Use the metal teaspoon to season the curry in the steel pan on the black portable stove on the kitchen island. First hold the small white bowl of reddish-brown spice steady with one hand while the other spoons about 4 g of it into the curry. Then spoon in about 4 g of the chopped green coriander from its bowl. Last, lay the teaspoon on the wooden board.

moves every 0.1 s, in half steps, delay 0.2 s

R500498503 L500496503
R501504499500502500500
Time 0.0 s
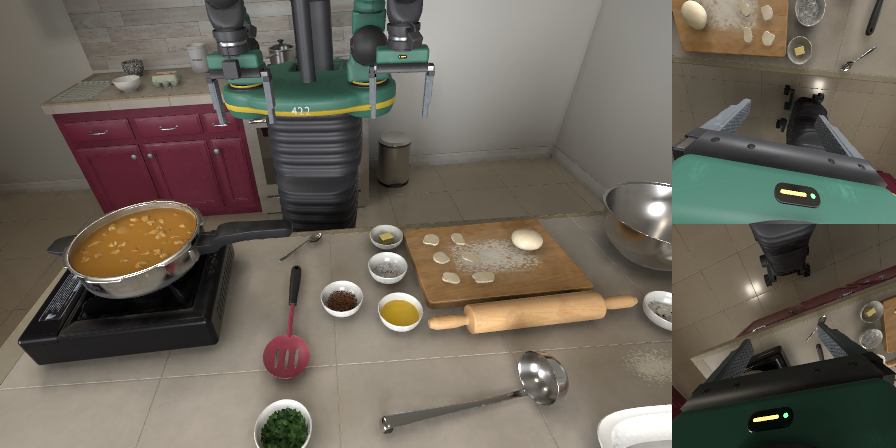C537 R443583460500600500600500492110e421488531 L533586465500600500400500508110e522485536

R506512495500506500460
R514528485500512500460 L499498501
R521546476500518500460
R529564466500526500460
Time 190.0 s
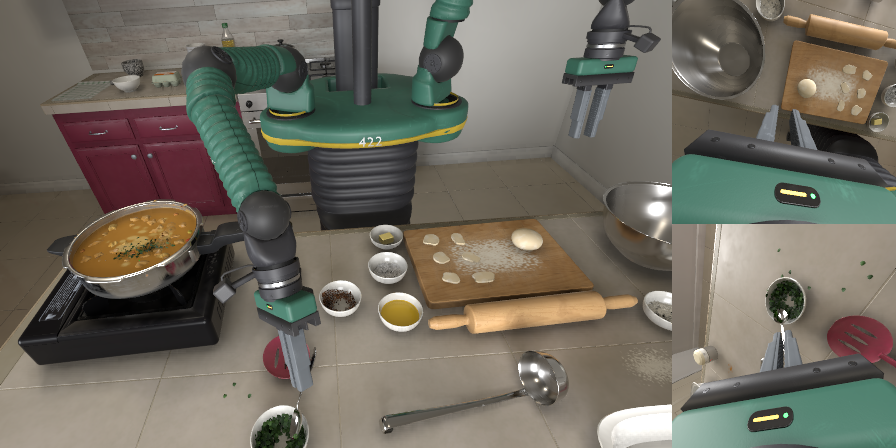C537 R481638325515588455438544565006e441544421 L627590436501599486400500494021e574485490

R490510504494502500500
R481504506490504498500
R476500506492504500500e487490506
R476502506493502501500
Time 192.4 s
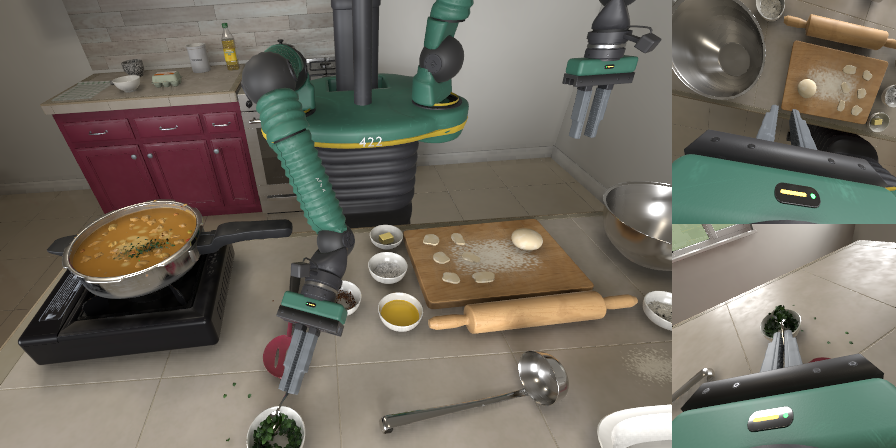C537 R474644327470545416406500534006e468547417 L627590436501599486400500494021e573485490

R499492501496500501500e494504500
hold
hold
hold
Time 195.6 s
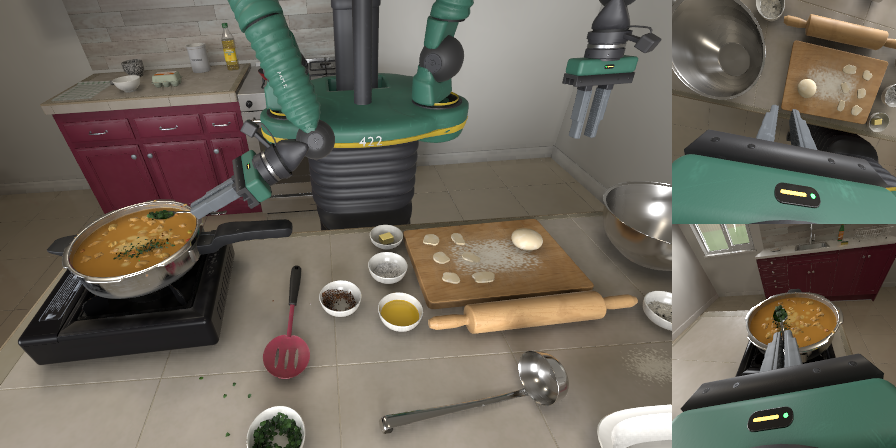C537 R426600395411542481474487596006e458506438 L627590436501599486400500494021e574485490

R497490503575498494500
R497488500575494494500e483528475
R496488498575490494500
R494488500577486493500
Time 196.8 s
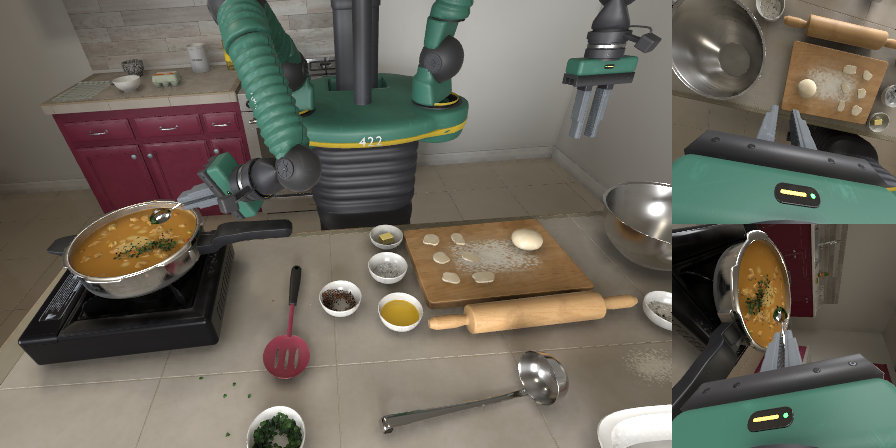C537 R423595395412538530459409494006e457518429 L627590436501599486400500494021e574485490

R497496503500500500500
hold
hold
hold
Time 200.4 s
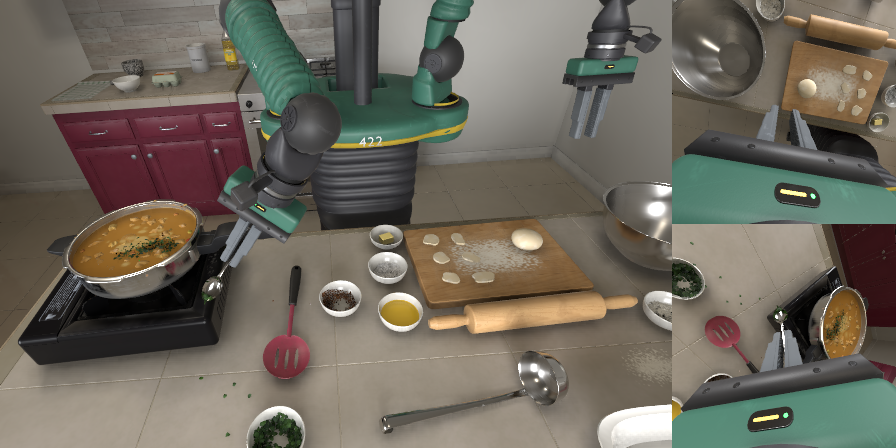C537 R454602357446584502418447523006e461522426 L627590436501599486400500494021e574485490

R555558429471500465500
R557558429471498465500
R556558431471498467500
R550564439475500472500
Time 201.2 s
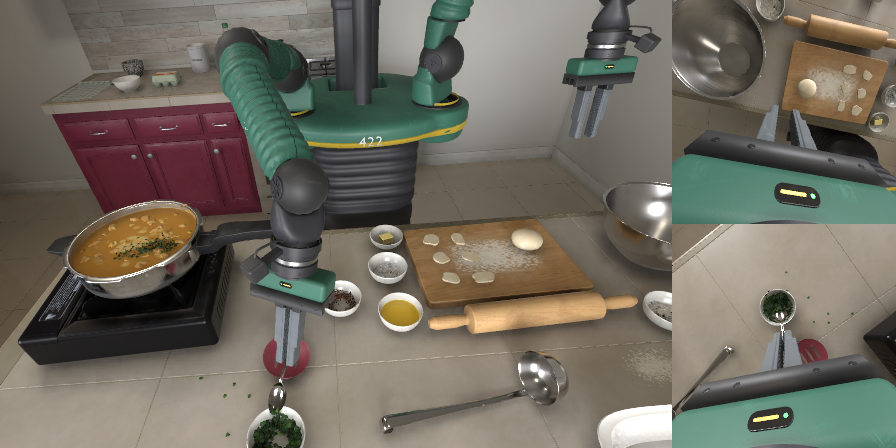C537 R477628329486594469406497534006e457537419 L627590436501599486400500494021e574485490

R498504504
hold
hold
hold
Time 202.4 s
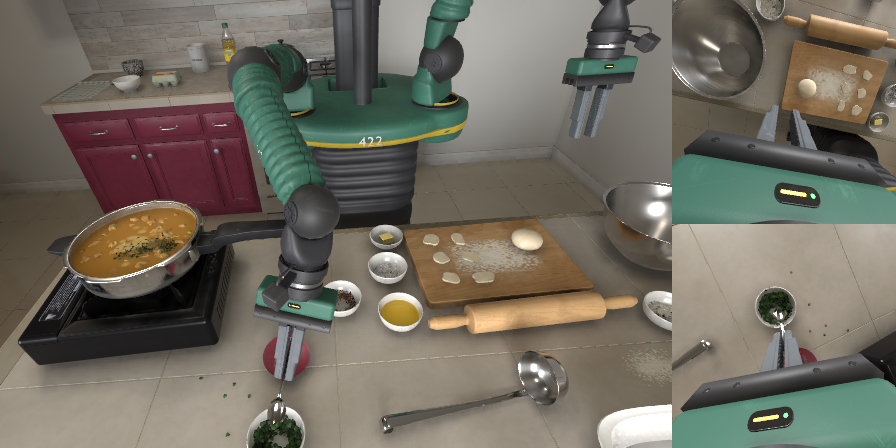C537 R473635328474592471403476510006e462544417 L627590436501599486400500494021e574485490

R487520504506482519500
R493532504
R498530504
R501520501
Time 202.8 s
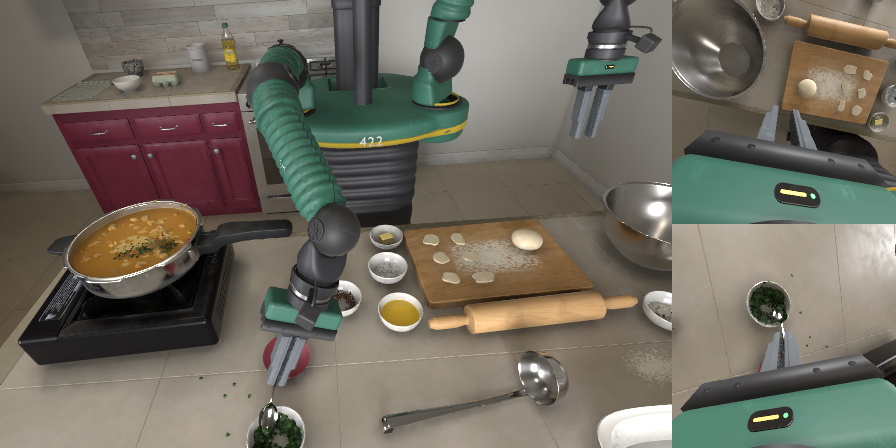C537 R470639328461588472411456488006e469551416 L627590436501599486400500494021e574485490

R507510499499498501500
R514502495497496506500
R520500493497496506500
R519500491497498503500
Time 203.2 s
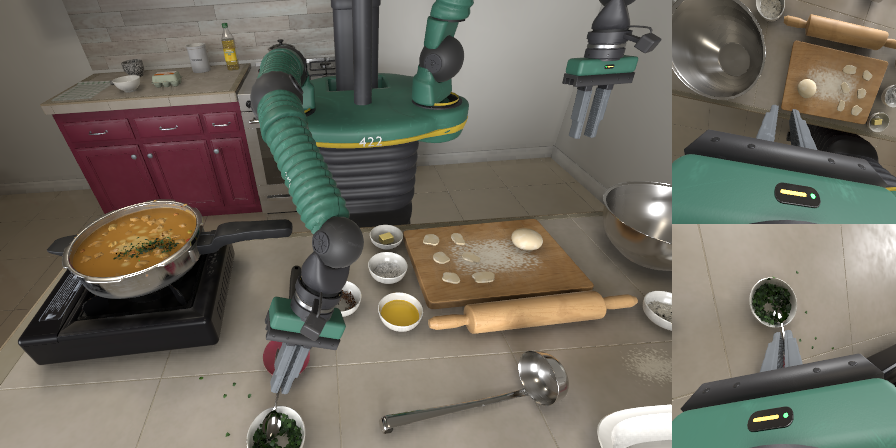C537 R471644328460587470411455488006e470554416 L627590436501599486400500494021e574485490

R518500490493500501500
R515502489493500501500
R513502491493500501500
R512500492494500500500
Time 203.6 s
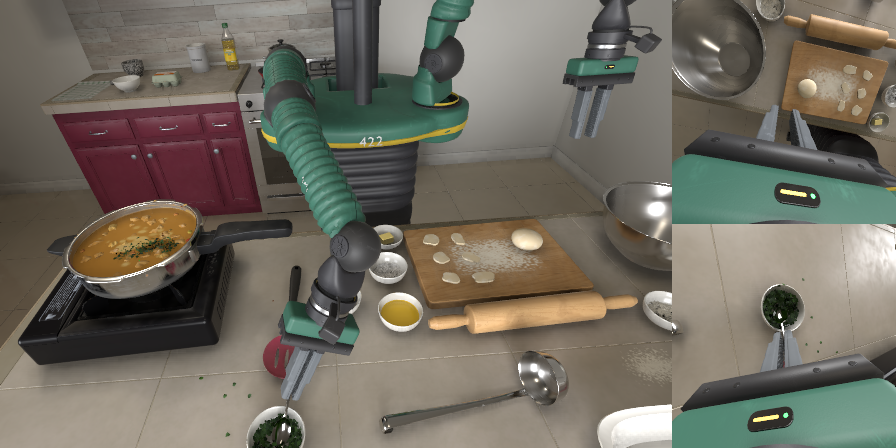C537 R475644325458585467413453489006e475559416 L627590436501599486400500494021e574485490

R509498492493502495500
R505498493491508490500
R502500496480514481500e468464497
R503506503469518474500
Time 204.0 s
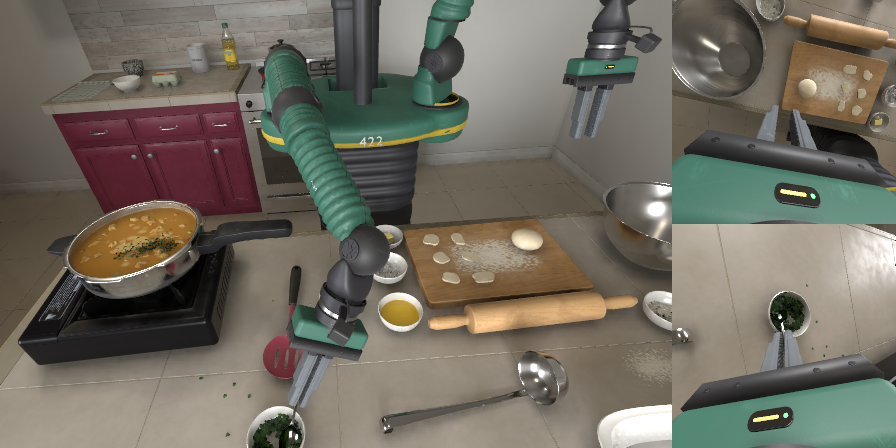C537 R478645322459583463412453493006e478561416 L627590436501599486400500494021e574485490

R501508507461518468500
R500508508458520465500e477438507
R498506513458518465500e490450509
R495504515459514470500e491466508
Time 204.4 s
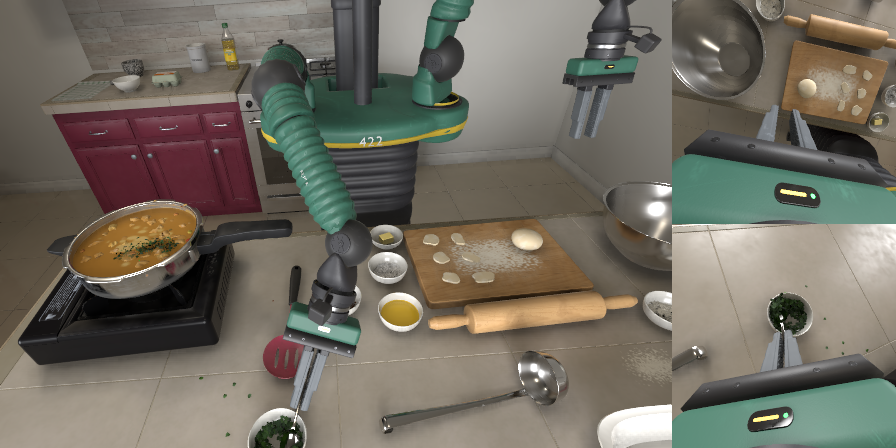C537 R479647322469579447405472514006e472550416 L627590436501599486400500494021e574485490

R494500511464508478500e489488502
R493494501465504488500
R490488501468502497500
R488482508470500503500
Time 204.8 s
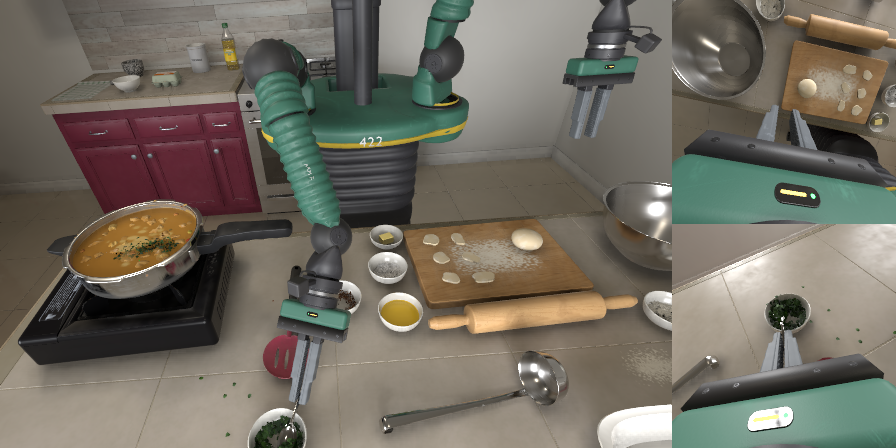C537 R478648324478567429404496526006e469542418 L627590436501599486400500494021e574485490

R487478512471500507500
R488480511471500507500
R493484507480500505500
R496488504491500502500
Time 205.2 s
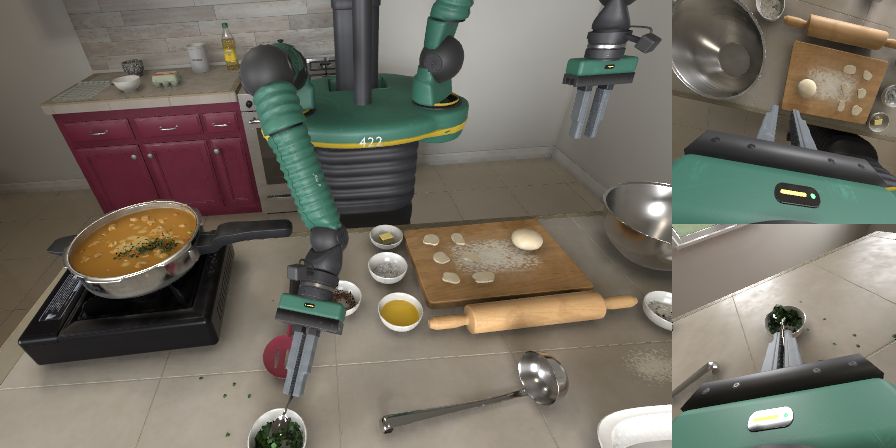C537 R476645325477551417404500527006e467544417 L627590436501599486400500494021e574485490

R499490501
R499494501
hold
hold
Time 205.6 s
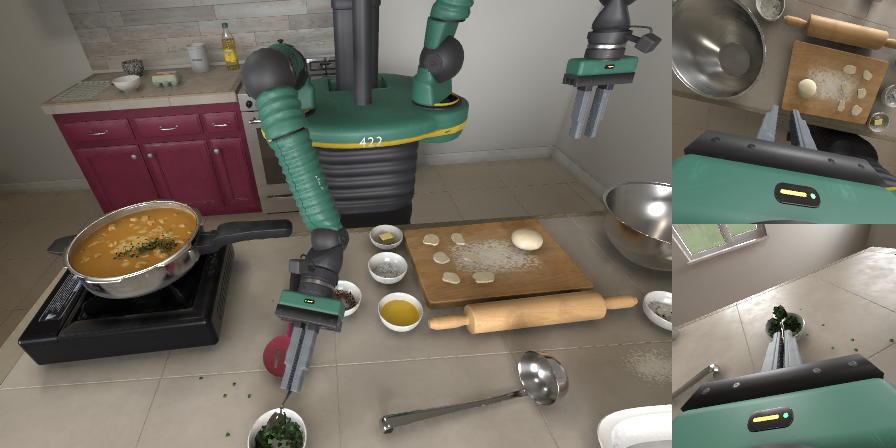C537 R475643326476543413404500526006e468545417 L627590436501599486400500494021e574485490

hold
R494488508497504500500
R488478516497508500500
R482464525500512500500
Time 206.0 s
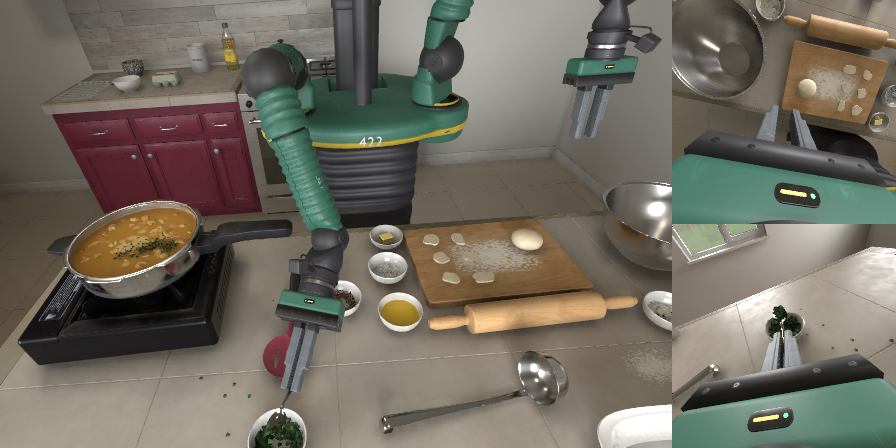C537 R475643326476543413404500527006e468545417 L627590436501599486400500494021e574485490

R474450534500516500500
R468438542500520500500
R464430549500524500500e495440521
R459424550500526500500
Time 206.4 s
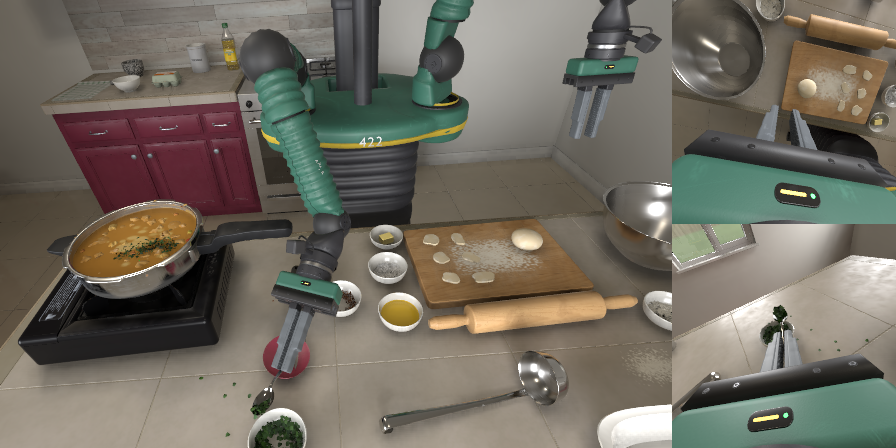C537 R471634332468543415407501536006e468538419 L627590436501599486400500494021e574485490

R458424552500528500500
R458424549500528500500
R458424549501528501500
R456428550501526501500
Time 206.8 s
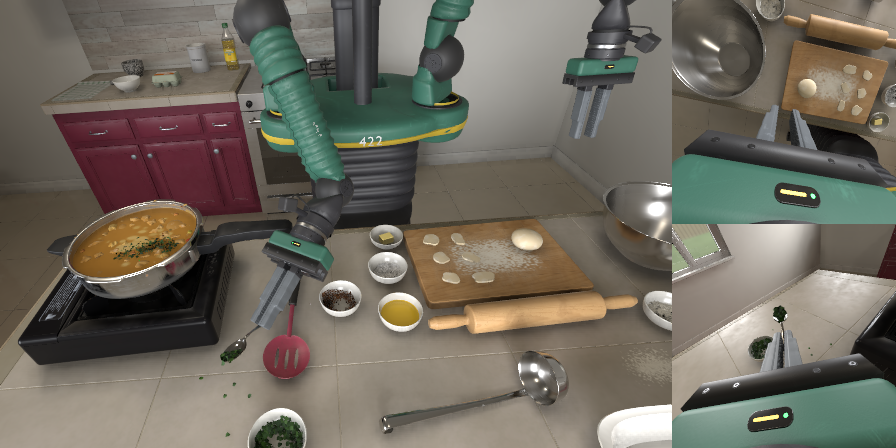C537 R463619343453543423415501552006e467524424 L627590436501599486400500494021e574485490

R455434552500526500500e490456533
R451446553499528501500
R446460557500528500500
R442476561500526500500
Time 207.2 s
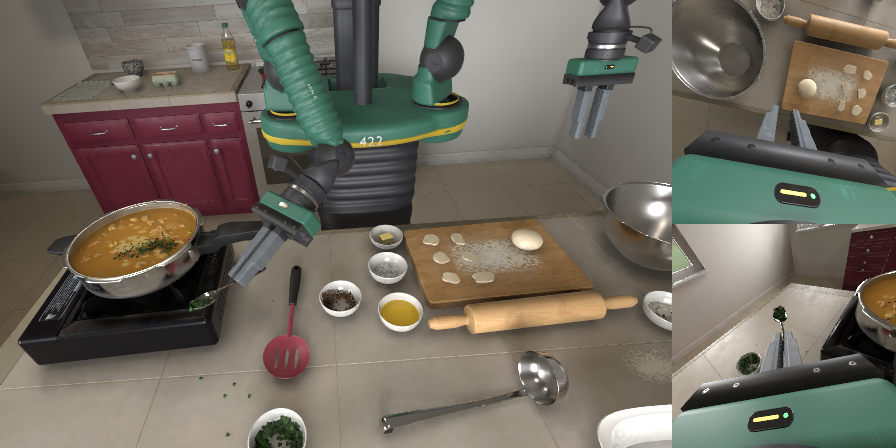C537 R454605353439543433426501568006e466512433 L627590436501599486400500494021e574485490

R436490563500526500500
R434496565500528500500
R434498565500528500500
R433500566501526501500
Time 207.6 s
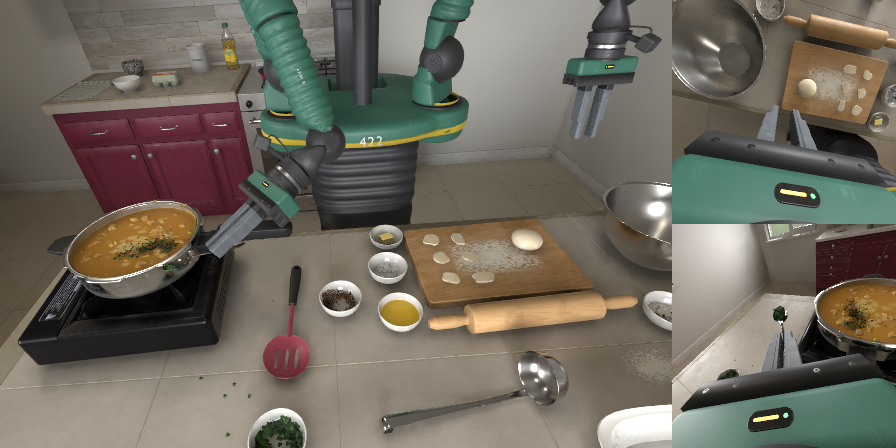C537 R442601366428543446440501580006e464507437 L627590436501599486400500494021e574485490

R432500564500526500500e478496506
R433498563500526500500e476496506
R433500563501526501500
R436498560506524500500
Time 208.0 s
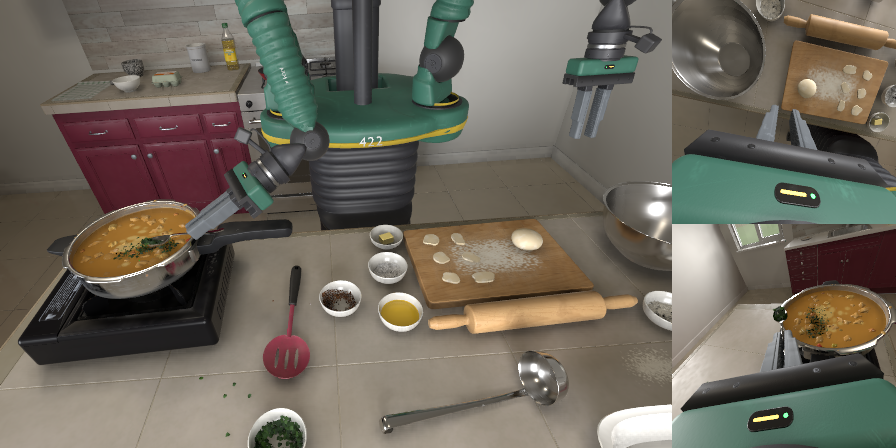C537 R429601378419543459455501589006e461505440 L627590436501599486400500494021e574485490

R443498554513522499500
R455496540528518499500
R469494528543512497500
R482492516557506494500
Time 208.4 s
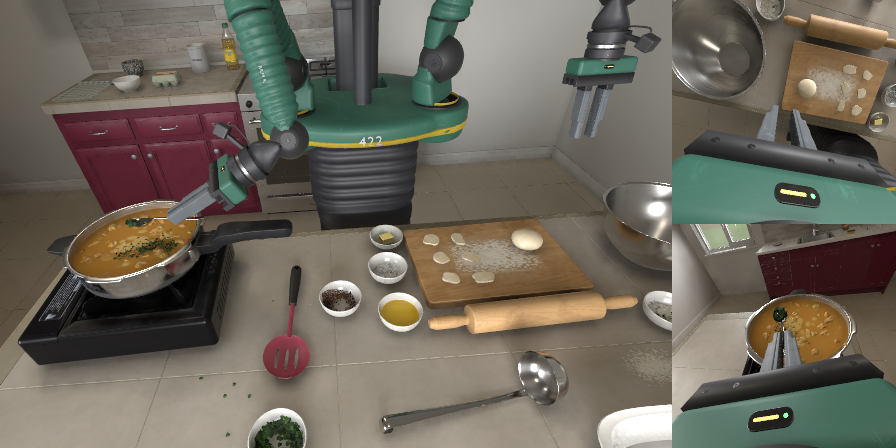C537 R416601390414544476471496596006e457503442 L627590436501599486400500494021e574485490

R493490507568500495500
R497490503574496495500e483530472
R497488500575494494500e482538465
R496488498575490494500
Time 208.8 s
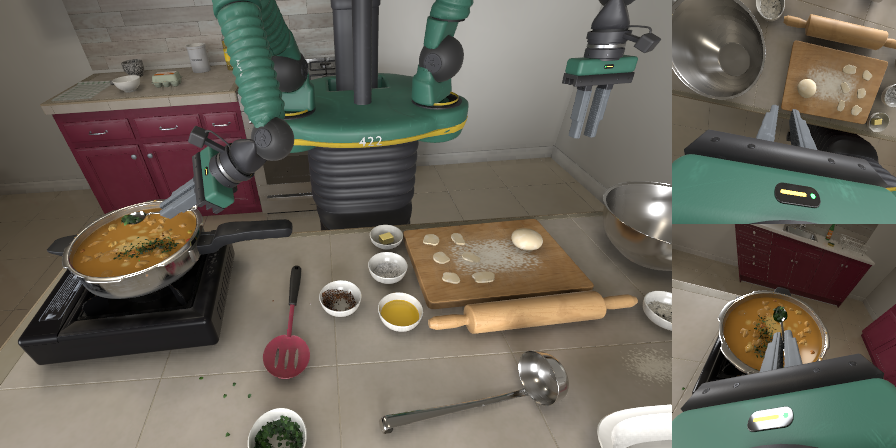C537 R412600394414552504475453585006e454504441 L627590436501599486400500494021e574485490

R496488498575484494500
R497488500573480494500
R496486501570480494500
R496488501564482493500
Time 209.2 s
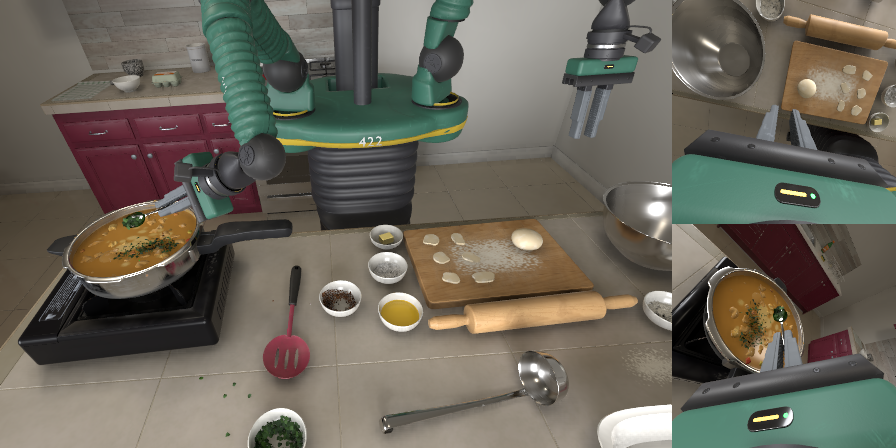C537 R411598394416548525466417544006e452512434 L627590436501599486400500494021e574485490

R496490498554484494500
R497492497538488498500
R499494499524492497500e496516490
R499496501511496498500
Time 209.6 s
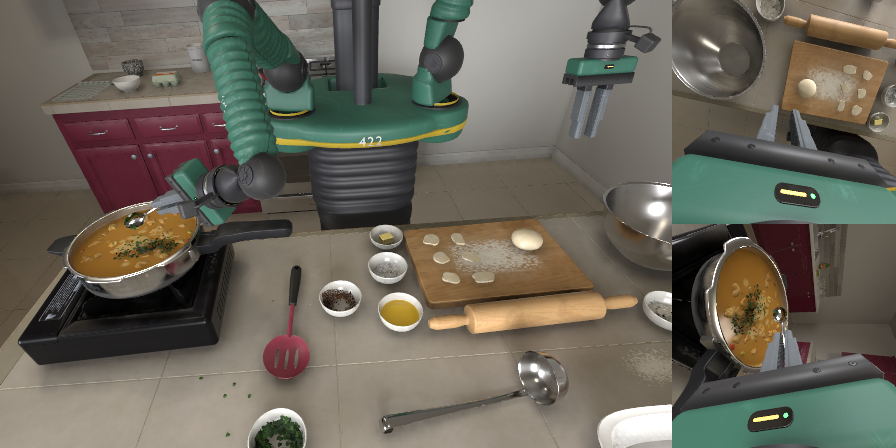C537 R411596393414538534459409500006e452519429 L627590436501599486400500494021e574485490

R498496504503498500500
hold
hold
hold
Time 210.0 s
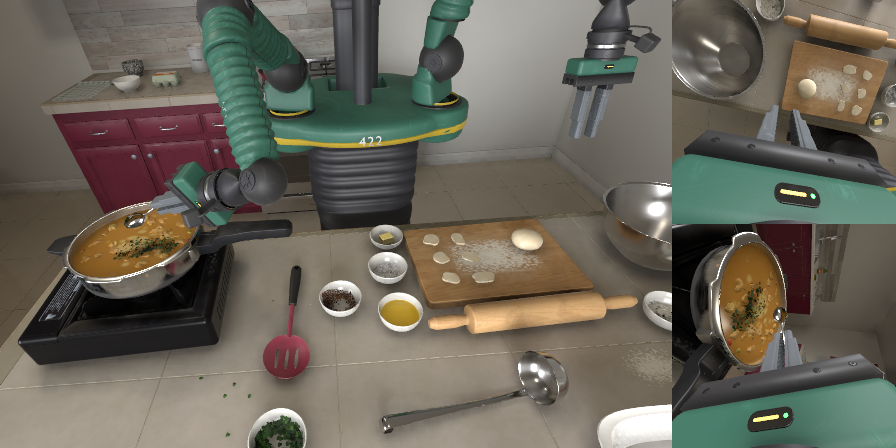C537 R411595393413536534459409491006e452521427 L627590436501599486400500494021e574485490

hold
hold
hold
hold
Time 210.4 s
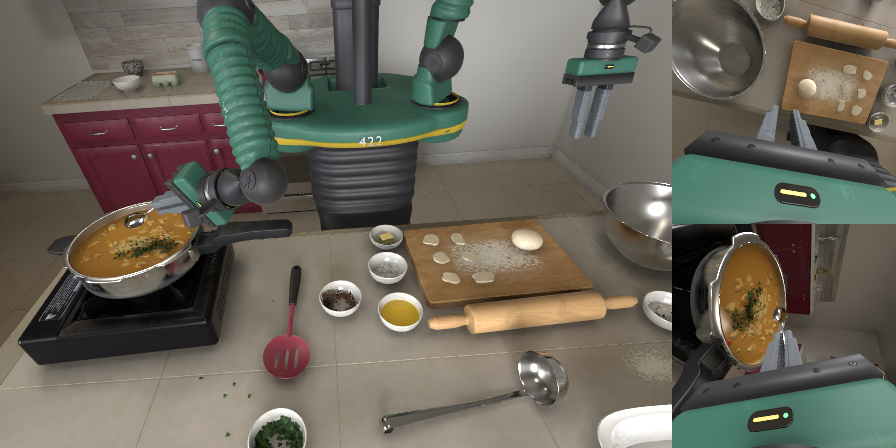C537 R411595393413536534459409491006e452521427 L627590436501599486400500494021e574485490

hold
hold
hold
hold
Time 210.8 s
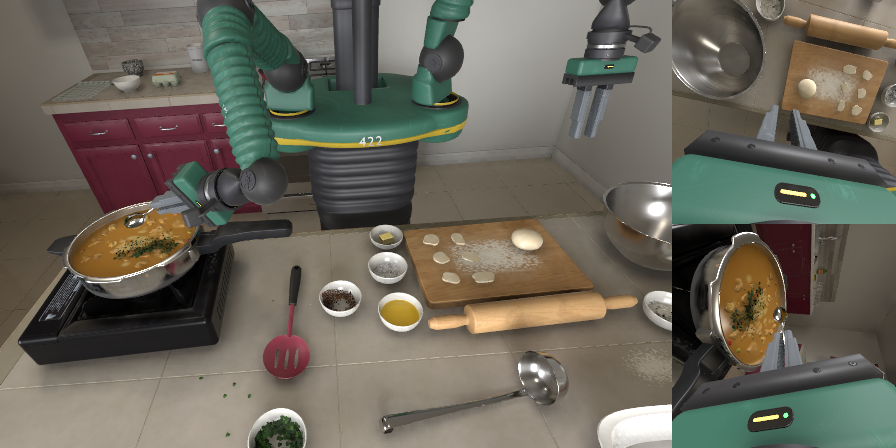C537 R411595393413536534459409491006e452521427 L627590436501599486400500494021e574485490

hold
hold
hold
hold
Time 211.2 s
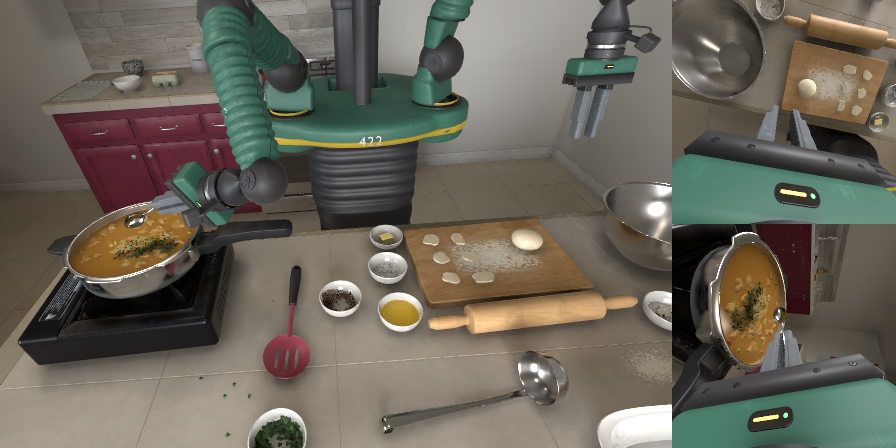C537 R411595393413536534459409491006e452521427 L627590436501599486400500494021e574485490

hold
R513494488495498494500
R531490475486496488500
R552484456477494480500
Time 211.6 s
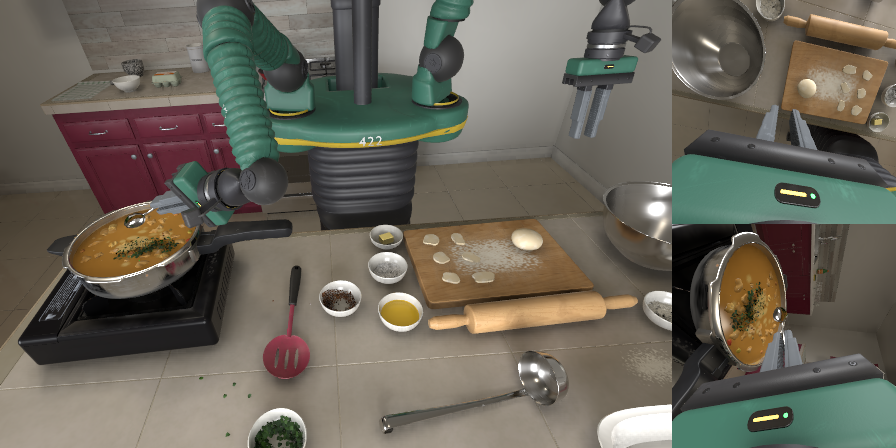C537 R411595392413537534458409491006e452521427 L627590436501599486400500494021e574485490

R568482441469494474500
R576484434466492471500
R576492434465492470500
R573508434465492470500
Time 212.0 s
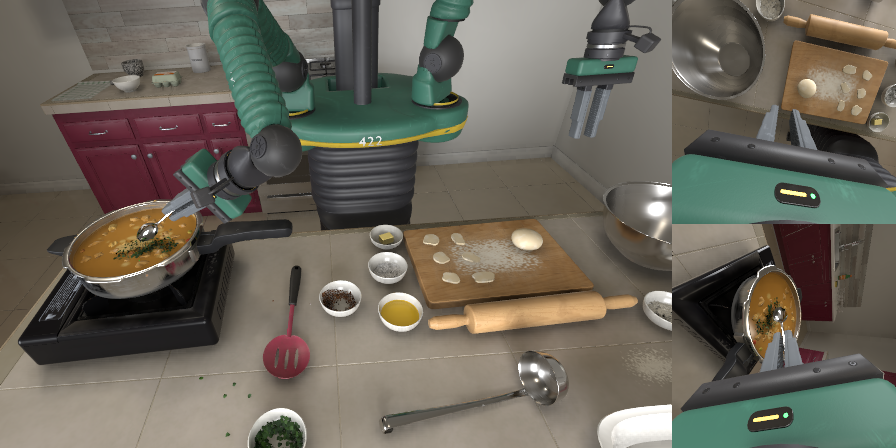C537 R423593381420555522445417506006e454516430 L627590436501599486400500494021e574485490

R573522434465492470500e496496504
R571532436463492468500
R568540436463492468500
R570542434463490468500
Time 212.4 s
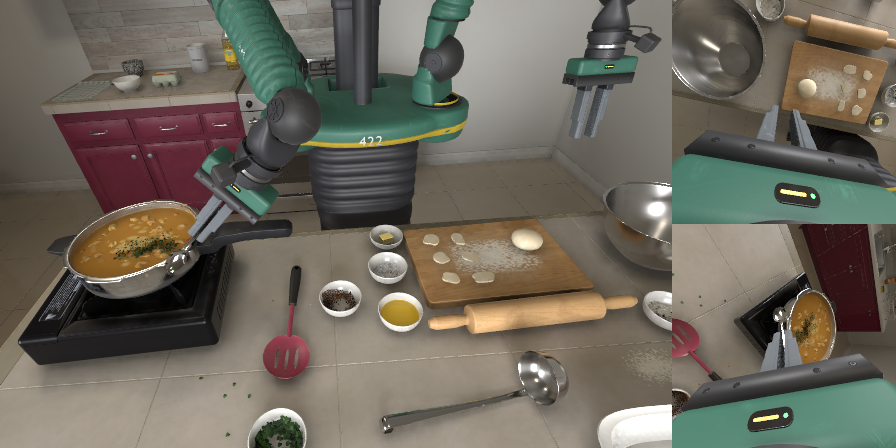C537 R440596367433574501427435522006e456514432 L627590436501599486400500494021e574485490

R571544436463490468500
R570546434463490468500
R570550434463492468500
R571552433463492468500
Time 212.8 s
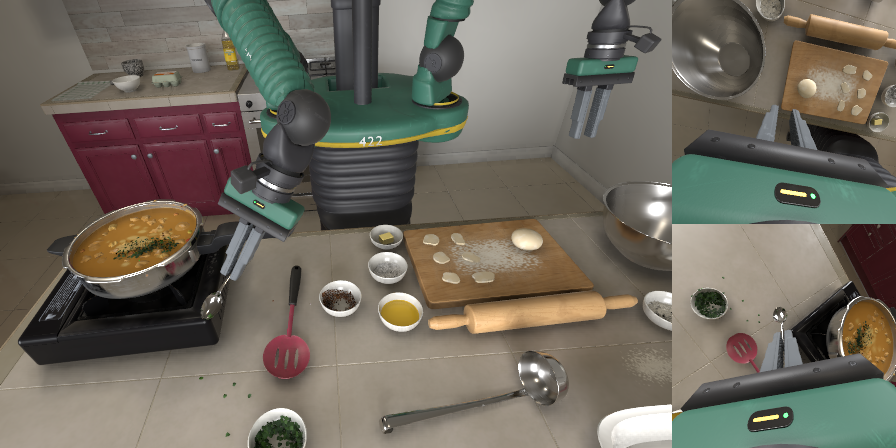C537 R455605352452584476414460531006e455514432 L627590436501599486400500494021e574485490

R569552433465490470500e498530480
R563554438475492472500e494544473
R549556447489494473500
R528560459511498476500
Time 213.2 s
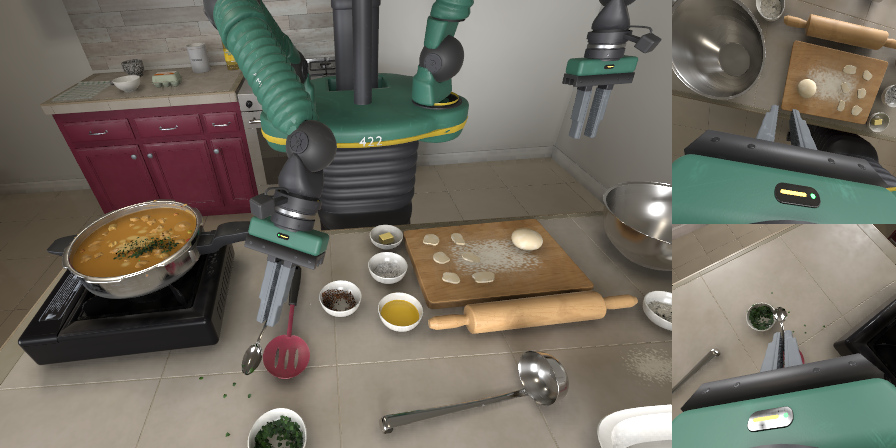C537 R469615339470584454407485533006e455518429 L627590436501599486400500494021e574485490

R506560473531500480500
R498550486532498485500
R495534494525498489500
R497514500
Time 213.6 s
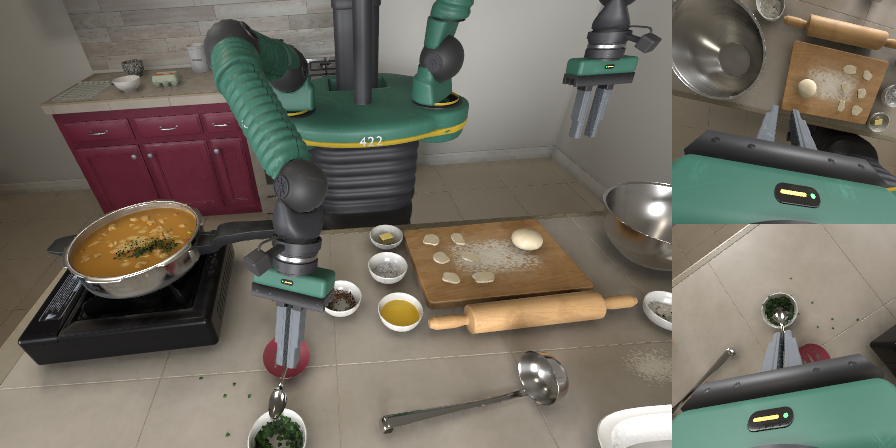C537 R476629328487592463405499531006e453534421 L627590436501599486400500494021e574485490

R498502504503500500500
hold
hold
hold
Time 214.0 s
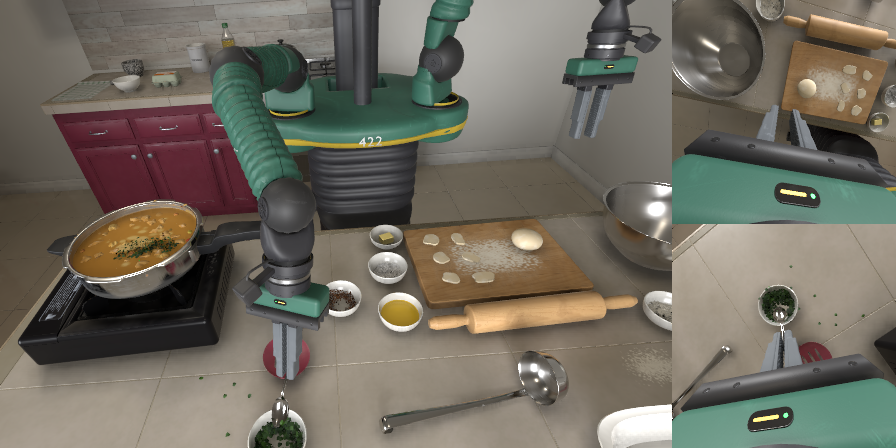C537 R475633328491595471405500530006e454544418 L627590436501599486400500494021e574485490

hold
hold
hold
hold
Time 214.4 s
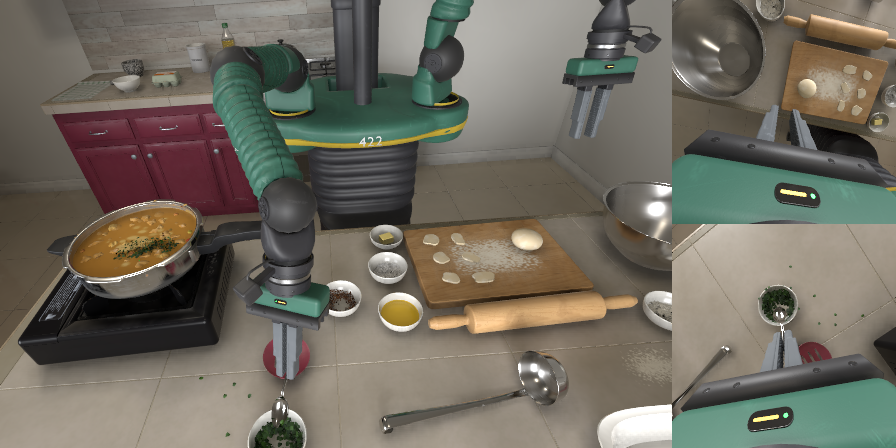C537 R475633328490595471405500530006e454544418 L627590436501599486400500494021e574485490

hold
hold
hold
hold
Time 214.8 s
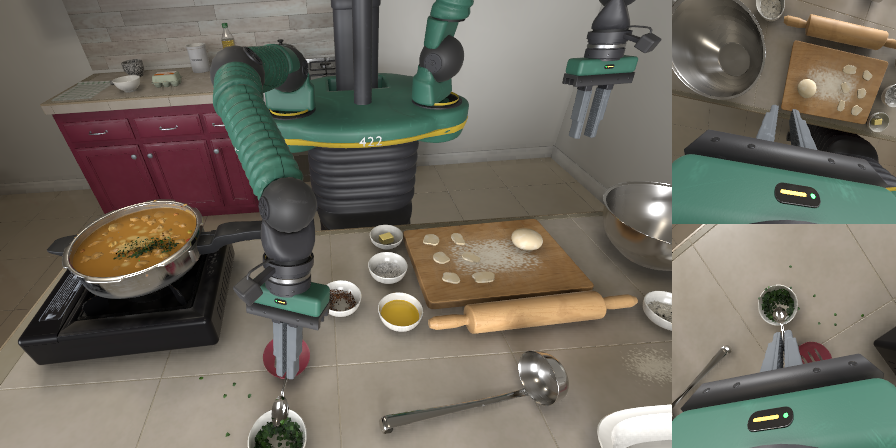C537 R475633328490595471405500530006e454544418 L627590436501599486400500494021e574485490

hold
hold
hold
R506504497499510487500
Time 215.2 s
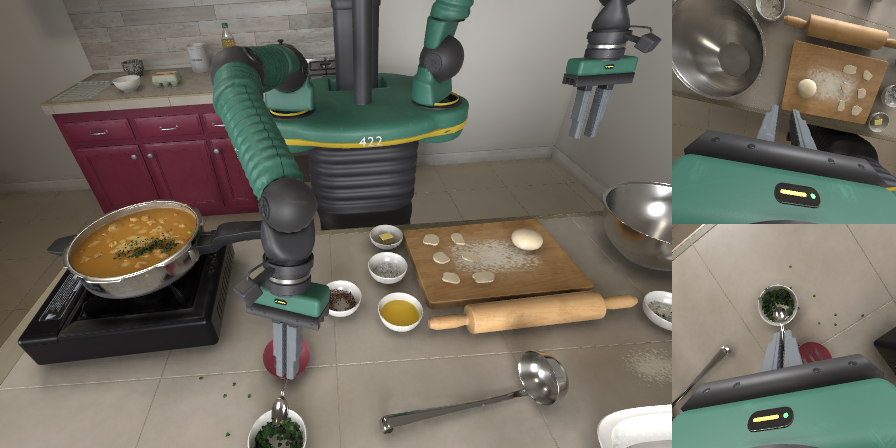C537 R475633328490595471405500530006e454544418 L627590436501599486400500494021e574485490

R513510491497520476500
R516512488496524471500
R515514489494524473500
R507526496498514483500
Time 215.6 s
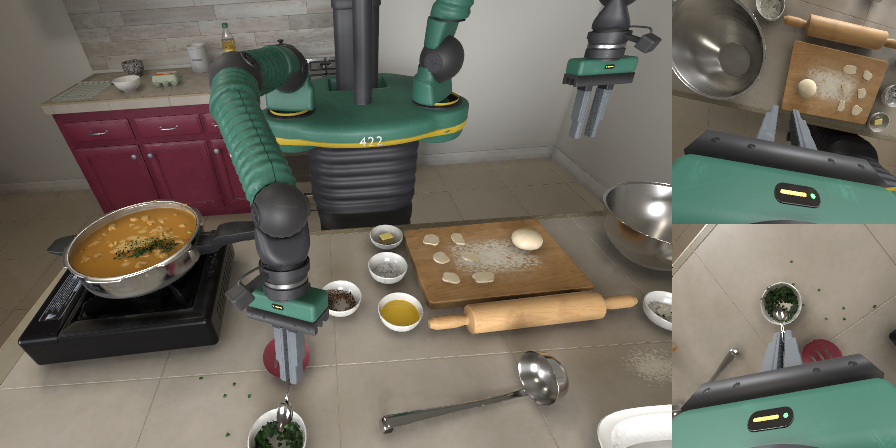C537 R477634326498595470409511539006e453546417 L627590436501599486400500494021e574485490

R503534500499504493500
R501530501
R499520501497502500500
R494510500493508493500
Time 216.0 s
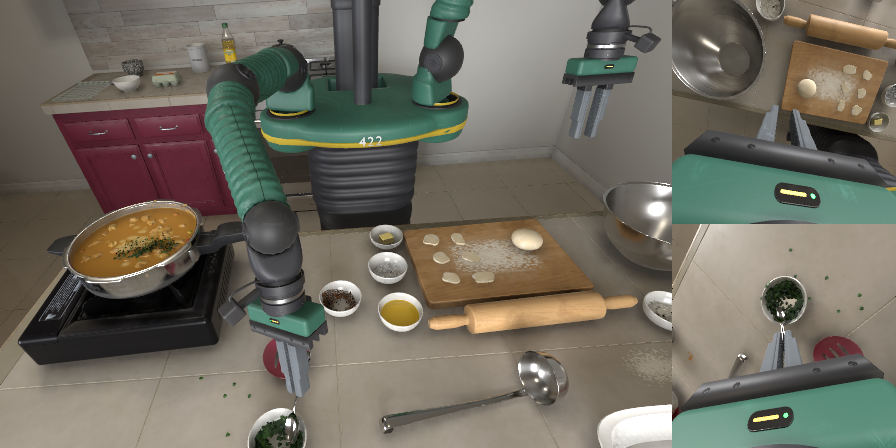C537 R479641325506595469414521547006e451551417 L627590436501599486400500494021e574485490

R490504495488514487500
R485500492487514485500
R482500492486512488500
R482502492486510491500
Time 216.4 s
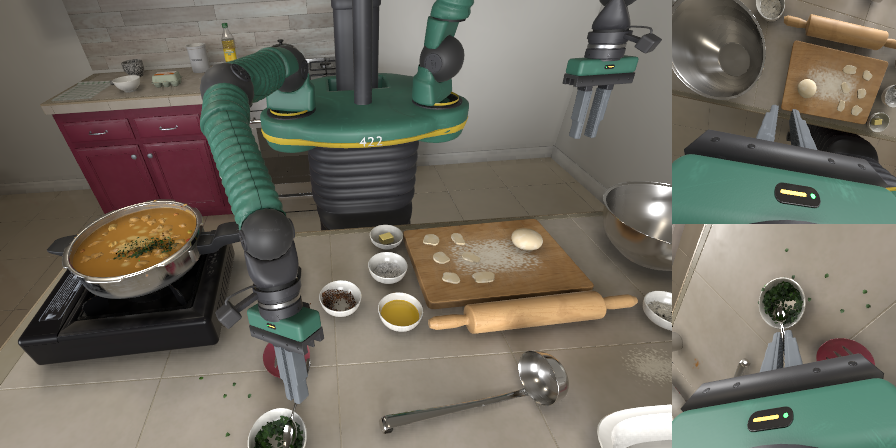C537 R478644324509592462419529551006e448551417 L627590436501599486400500494021e574485490

R483502496488508492500
R482500500490506495500
R483500505490504498500e486492505
R483500505493498504500
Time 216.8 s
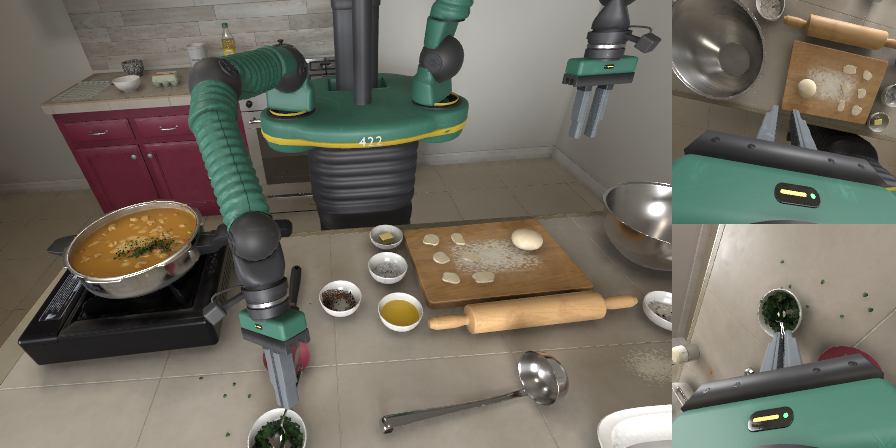C537 R474645322512587453425539554006e443548419 L627590436501599486400500494021e574485490

R483498505497494511500
R488500505493490522500
R495506507485486535500
R498508507482484543500
